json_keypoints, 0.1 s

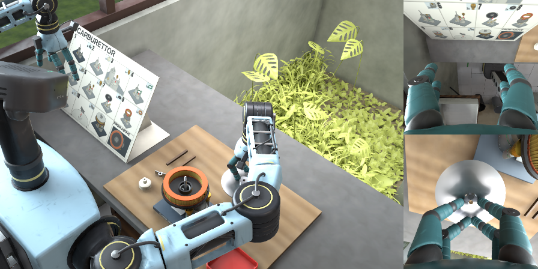R 569 -150 120, -1 0 -100, -31 95 0, 22, tips 18 -19 130, 19 19 131, -19 7 127, -19 -6 127. L 371 432 274, 0 0 -100, 0 -100 0, 112, tips 19 66 131, 19 -66 131, -19 -66 131, -19 66 131. Base. Camera -143 -593 1054, 55 48 -69, 69 -73 4
{"right": {"points": [569.8, -149.7, 240.5, 575.2, -169.7, 120.5, 562.4, -130.0, 120.5], "thumb": [18.3, -18.8, 130.4], "index": [18.6, 19.1, 131.0], "middle": [-18.6, 7.2, 126.9], "ring": [-18.6, -5.8, 126.7]}, "left": {"points": [371.2, 432.4, 394.4, 371.0, 366.4, 274.5, 371.0, 498.1, 274.3], "thumb": [18.6, 66.1, 131.0], "index": [18.6, -66.1, 131.0], "middle": [-18.6, -66.1, 131.0], "ring": [-18.6, 66.1, 131.0]}, "base": [0.0, 0.0, 0.000]}

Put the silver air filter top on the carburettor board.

{"right": {"points": [585.1, -161.6, 184.7, 589.6, -175.1, 64.8, 581.2, -149.4, 64.6], "thumb": [18.4, -8.2, 126.9], "index": [18.6, 2.0, 125.0], "middle": [-18.6, 3.4, 125.3], "ring": [-18.6, -1.7, 124.5]}, "left": {"points": [371.1, 432.2, 394.3, 371.0, 366.3, 274.4, 371.0, 498.0, 274.3]}, "base": [0.0, -0.1, 0.000]}
